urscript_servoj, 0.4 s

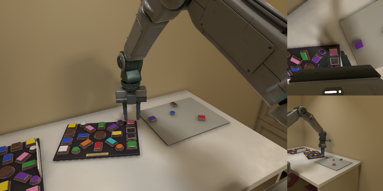R joints -9 52 -6 84 7 45 23, 649 60 45, -1 1 -100, -38 -93 0, 35. Torso joints 538. Base. Camera 31 319 469, 80 -40 -45, -45 -89 -1
servoj([-0.1626, 0.9097, -0.1011, 1.4631, 0.1255, 0.7822, 0.3955])
rq_move(174)
set_torso([0.538])
set_base([0.000, 0.000, 0.0000])

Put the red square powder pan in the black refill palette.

servoj([-0.0503, 0.8355, -0.1175, 1.5999, 0.1437, 0.7214, 0.3424])
set_base([0.000, 0.000, -0.0002])
